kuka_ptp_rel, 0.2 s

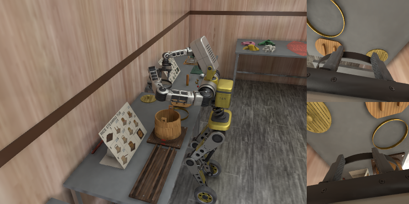R joints 128 43 -123 89 -49 75 -56, 480 -193 253, 1 31 -95, -100 0 -1, 61. L joints 100 24 -82 83 -74 87 -28, 480 28 249, 0 -30 -95, 100 0 0, 61. Torso joints 390. Base. Camera -141 1640 1117, 32 -81 -50, -94 -35 -4

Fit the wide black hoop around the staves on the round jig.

R: PTP_REL {A1 0.16, A2 0.17, A3 0.07, A4 0.13, A5 -0.01, A6 0.16, A7 0.06}
R: GRIP(60.4)
L: PTP_REL {A1 0.25, A2 -0.32, A3 0.04, A4 -0.09, A5 0.04, A6 0.30, A7 0.01}
L: GRIP(60.1)
